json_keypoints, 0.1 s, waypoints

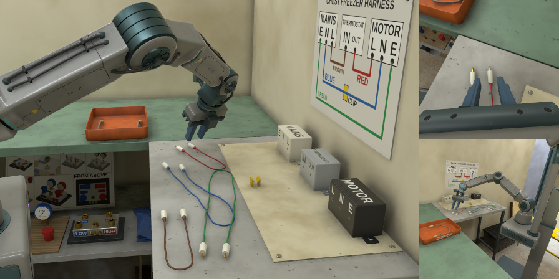R 626 303 47, -11 54 -83, 98 20 0, 30. Camera 206 -810 444, 36 87 -33, 92 -39 0
{"arm": {"points": [639.1, 237.4, 146.7, 601.1, 297.7, 46.9, 650.3, 307.9, 47.0]}}

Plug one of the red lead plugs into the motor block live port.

{"arm": {"points": [640.3, 241.0, 140.7, 602.7, 301.4, 40.9, 651.9, 311.4, 41.0]}}
